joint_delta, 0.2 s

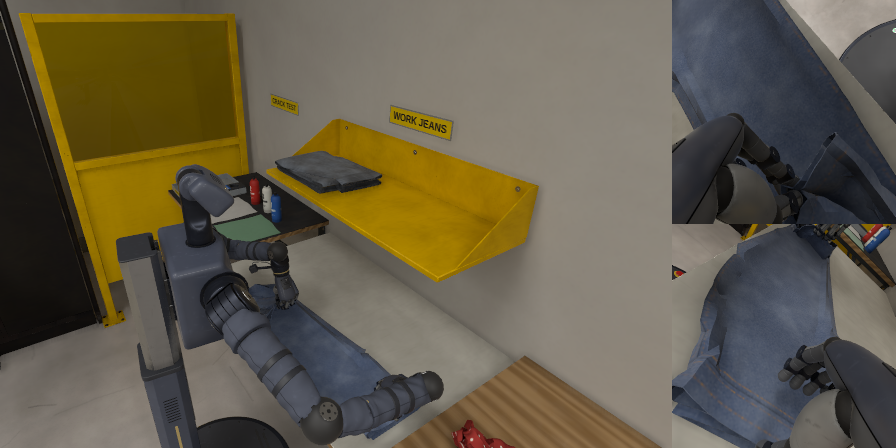R joints 34 63 -42 77 112 -84 -97, 446 -382 799, -2 9 -100, -12 99 9, 60, tips 15 9 125, 21 84 125, 4 84 125, -13 85 121, -27 87 109. L joints 28 45 -47 134 -121 95 165, 318 159 833, -5 37 -93, -12 92 38, 0, tips 15 -32 123, 20 -46 124, 7 -46 125, -13 -47 122, -28 -49 109. Torso joints 670. Base. Camera -91 -1075 1832, 41 79 -45, 89 -46 1

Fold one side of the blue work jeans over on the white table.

Rt500500500i500500501m500500500r500500500l500500500 L496472477483468497503500t503474490i499515493m498507496r500500500l500500500 B500500500
